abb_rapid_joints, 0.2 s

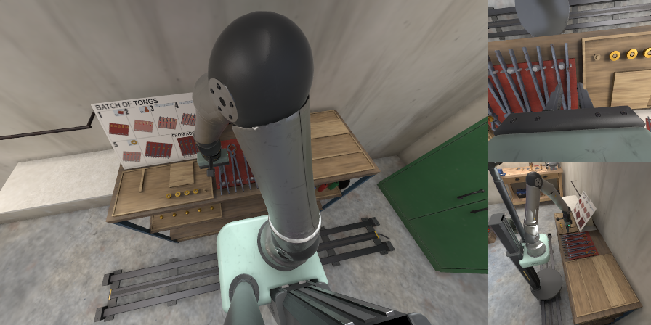R joints -43 17 -13 132 6 32 25, 351 185 82, 0 -1 -100, 0 100 -1, 28. Torso joints 508. Base. Camera 0 137 685, 52 -10 -85, -19 -98 0
MoveAbsJ [-43.2,16.7,-13.4,132.2,6.4,32.0,25.1], vmax, fine, tool0;
g_MoveTo 28.0;
Set_torso [507.8];
Set_base [0.0,0.0,0.0];

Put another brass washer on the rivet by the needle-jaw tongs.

MoveAbsJ [-49.6,17.9,-11.6,130.4,6.3,32.6,33.3], vmax, fine, tool0;
